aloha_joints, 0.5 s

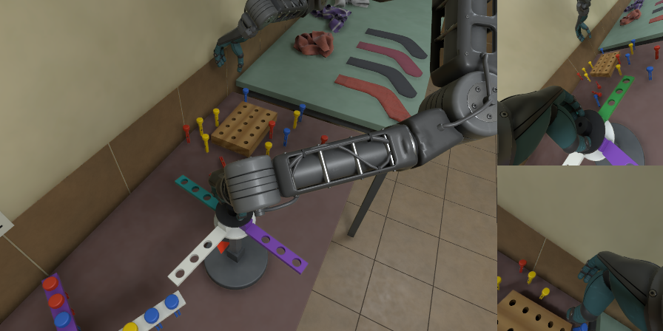R joints -30 12 -28 135 -40 -97 78, 282 -210 248, 0 0 -100, 57 -82 0, 60, tips 15 9 124, 21 84 125, 4 84 125, -12 85 122. L joints 31 48 -37 77 92 -78 -83, 509 323 251, 0 1 -100, 0 100 1, 40, tips 15 -19 124, 23 -75 126, 6 -75 125, -10 -40 66. Torso joints 572. Base. Camera 661 676 797, -31 -60 -74, -90 45 2
[0.538, 0.841, -0.641, 1.339, 1.608, -1.358, -1.453, 0.42, 0.015, -0.019, 0.124, 0.023, -0.075, 0.126, 0.006, -0.075, 0.125, -0.010, -0.040, 0.066, -0.517, 0.217, -0.480, 2.355, -0.707, -1.694, 1.353, 0.62, 0.015, 0.009, 0.124, 0.021, 0.084, 0.125, 0.004, 0.084, 0.125, -0.012, 0.085, 0.122, 0.572, 0.000, 0.000, 0.000]

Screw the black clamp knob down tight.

[0.180, 0.963, -0.454, 1.745, 1.113, -0.854, -0.291, 0.42, 0.015, -0.020, 0.124, 0.023, -0.074, 0.126, 0.006, -0.075, 0.125, -0.010, -0.040, 0.066, -0.518, 0.219, -0.479, 2.357, -0.707, -1.694, 1.352, 0.62, 0.015, 0.009, 0.124, 0.021, 0.084, 0.125, 0.004, 0.085, 0.125, -0.013, 0.085, 0.122, 0.572, 0.000, 0.000, 0.000]
